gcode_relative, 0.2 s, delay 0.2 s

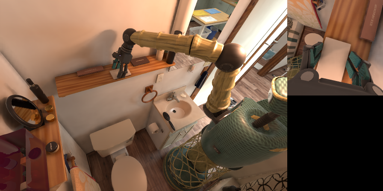R 639 -654 1129, 34 0 -94, 0 -100 0, 79. Camera 854 -24 1720, -36 -51 -78, -88 46 10

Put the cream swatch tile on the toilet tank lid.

G91 G1 X5.8 Y0.3 Z12.9 A0.0 B0.0 C0.0 S69.6
